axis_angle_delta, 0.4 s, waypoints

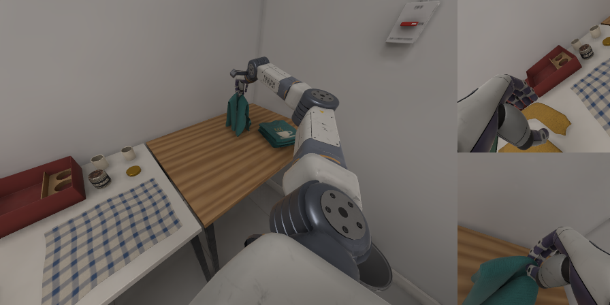R 582 -772 233, 24 -14 -96, 81 -51 28, 0, tips 16 44 122, 22 59 126, 5 56 124, -13 53 121, -28 55 110. L 488 260 262, 25 -7 -97, -94 24 -26, 51, tips 15 -14 124, 21 -80 126, 4 -80 125, -13 -80 122, -27 -83 110. Base. Head -52 40. Camera 102 -67 527, 47 -60 -64, -79 -62 0

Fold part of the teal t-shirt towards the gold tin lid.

right position: 0.0 0.0 0.1; thumb: 0.1 1.4 -0.6; index: -0.2 -1.2 -0.4; middle: 0.0 -0.3 -0.1; ring: 0.0 0.0 0.0
left position: 0.0 0.0 0.0; gripper: 5.2; thumb: 0.0 0.0 0.0; index: 0.0 0.0 0.0; middle: 0.0 0.0 0.0; ring: 0.0 0.0 0.0; little: 0.0 0.1 0.0
base: 0.0 0.0 0.0
head: 0.1 0.0
